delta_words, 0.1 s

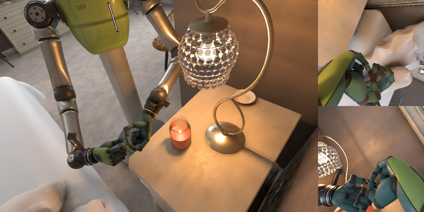R -201 555 378, 84 6 54, 50 -47 -73, 0, tips 18 40 106, 20 54 107, 6 43 69, -10 41 61, -22 40 56. L -207 559 374, -81 -17 -57, -21 -81 55, 19, tips 19 -23 107, 18 -69 108, 6 -45 63, -10 -43 56, -22 -42 51. Camera 1465, -11 71 69, 99 15 0

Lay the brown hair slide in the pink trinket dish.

R right 2 down 1 away 1 tipaway 1 ccw 2 tipright 1 open 1t501503499i500496498m500500501r500500501l500500500 L left 1 up 1 near 1 tipnear 1 cw 1 tipleft 1 close 15t500485494i502516492r500500500l501501501
